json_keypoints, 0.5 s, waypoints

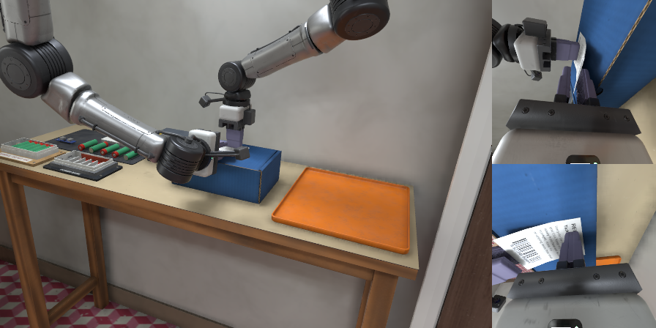R 420 28 918, 0 0 -100, 100 0 0, 0. L 319 29 933, 98 0 -17, -17 0 -98, 14. Base. Camera -431 -326 1228, 87 33 -37, 37 -93 5
{"right": {"points": [420.0, 28.2, 1037.8, 409.9, 28.1, 917.8, 429.9, 28.2, 917.8]}, "left": {"points": [200.8, 28.8, 953.9, 315.9, 28.6, 916.0, 321.9, 28.6, 949.9]}, "base": [0.0, 0.0, 0.000]}

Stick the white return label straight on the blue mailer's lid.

{"right": {"points": [411.5, 28.2, 1046.9, 401.3, 28.1, 926.9, 421.6, 28.2, 926.9]}, "left": {"points": [146.6, 63.6, 994.8, 258.5, 63.6, 939.1, 270.9, 63.4, 1008.3]}, "base": [0.1, 0.0, 0.000]}
